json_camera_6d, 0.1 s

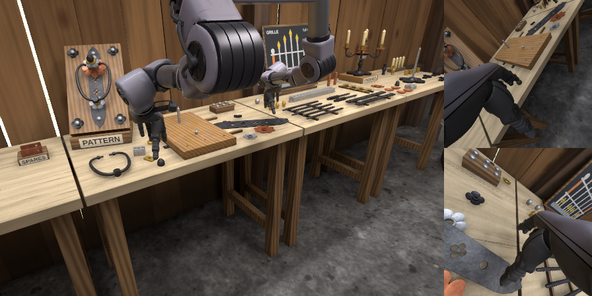R 242 -197 1424, 15 89 42, -13 -41 90, 96, tips 15 -12 123, 26 103 125, 5 106 125, -16 106 122, -39 101 104. L -185 -5 834, 2 90 43, 6 43 -90, 96, tips 15 12 123, 26 -105 124, 5 -106 125, -16 -106 122, -40 -102 103. Base. Camera 1323, -3 -90 -43
{"right": {"position": [0.242, -0.197, 1.424], "rotation": [-0.980, 0.189, -0.054, -0.128, -0.406, 0.905], "gripper": 0.096, "thumb": [0.015, -0.012, 0.123], "index": [0.026, 0.103, 0.125], "middle": [0.005, 0.106, 0.125], "ring": [-0.016, 0.106, 0.122], "little": [-0.039, 0.101, 0.104]}, "left": {"position": [-0.185, -0.005, 0.834], "rotation": [0.998, -0.048, 0.042, 0.058, 0.428, -0.902], "gripper": 0.096, "thumb": [0.015, 0.012, 0.123], "index": [0.026, -0.105, 0.124], "middle": [0.005, -0.106, 0.125], "ring": [-0.016, -0.106, 0.122], "little": [-0.040, -0.102, 0.103]}, "base": [0.000, 0.000, 0.000]}

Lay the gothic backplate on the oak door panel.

{"right": {"position": [0.195, -0.192, 1.407], "rotation": [-0.990, 0.137, -0.040, -0.095, -0.420, 0.903], "gripper": 0.096, "thumb": [0.015, -0.012, 0.123], "index": [0.026, 0.106, 0.124], "middle": [0.005, 0.106, 0.125], "ring": [-0.017, 0.106, 0.122], "little": [-0.040, 0.102, 0.104]}, "left": {"position": [-0.185, -0.005, 0.834], "rotation": [0.998, -0.048, 0.042, 0.058, 0.429, -0.902], "gripper": 0.096, "thumb": [0.015, 0.012, 0.123], "index": [0.026, -0.105, 0.124], "middle": [0.005, -0.106, 0.125], "ring": [-0.016, -0.106, 0.122], "little": [-0.040, -0.102, 0.103]}, "base": [0.000, 0.000, 0.000]}
